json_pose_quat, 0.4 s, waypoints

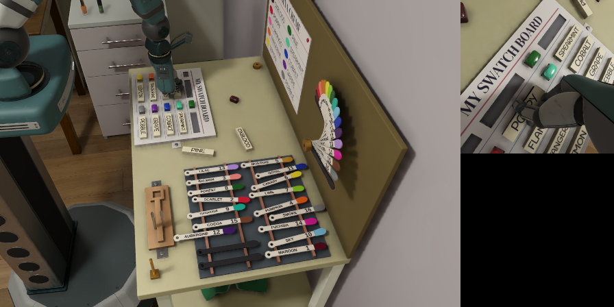R 386 234 821, 3 60 -80, -5 -80 -60, 0, tips 51 49 117, 20 43 119, 5 40 64. Base. Camera 444 -781 1633, 9 66 -75, 99 -12 2
{"arm": {"position": [0.386, 0.234, 0.821], "rotation": [0.317, -0.948, 0.028, -0.008], "gripper": 0.000, "thumb": [0.051, 0.049, 0.117], "index": [0.020, 0.043, 0.119], "middle": [0.005, 0.040, 0.064]}, "base": [0.000, 0.000, 0.000]}

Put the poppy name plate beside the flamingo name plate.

{"arm": {"position": [0.388, 0.236, 0.818], "thumb": [0.045, 0.051, 0.118], "index": [0.020, 0.044, 0.119]}}
